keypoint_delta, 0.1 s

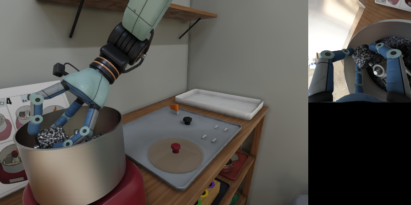R -199 154 274, -56 62 -55, 44 78 44, 47, tips 0 -24 143, 33 15 146, -32 14 146. Base. Camera 385, -1 33 95, 100 2 0

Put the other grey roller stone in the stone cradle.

R500517499506514508494490496t500505498i468492487m532493486 B500500500
